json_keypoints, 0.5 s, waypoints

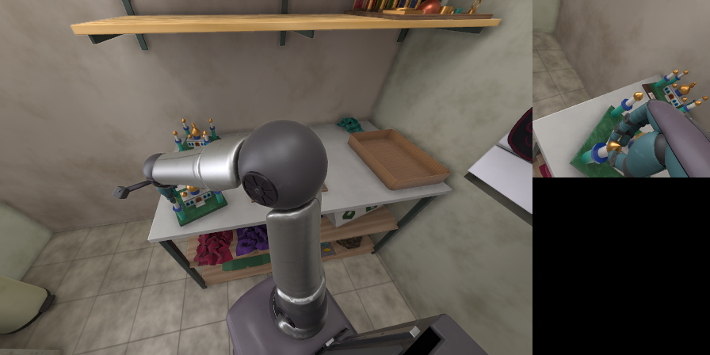R 520 224 971, 0 0 -100, 98 19 0, 11, tips 16 31 125, 24 57 126, 6 58 126, -10 43 56, -22 42 51. Base. Camera 13 117 1465, 62 -34 -71, -47 -88 0
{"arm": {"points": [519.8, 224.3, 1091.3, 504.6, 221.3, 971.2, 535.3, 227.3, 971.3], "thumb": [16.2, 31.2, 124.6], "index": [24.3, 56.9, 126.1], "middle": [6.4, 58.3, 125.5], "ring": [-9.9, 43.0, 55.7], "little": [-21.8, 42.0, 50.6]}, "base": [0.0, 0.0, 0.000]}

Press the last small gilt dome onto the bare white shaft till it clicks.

{"arm": {"points": [520.6, 224.0, 1093.1, 493.4, 218.6, 973.0, 548.4, 229.3, 973.1], "thumb": [15.2, 20.2, 123.8], "index": [23.9, 72.0, 125.1], "middle": [6.3, 70.2, 125.5], "ring": [-9.9, 41.5, 59.7], "little": [-21.8, 40.5, 54.1]}, "base": [-0.1, 0.2, 0.000]}
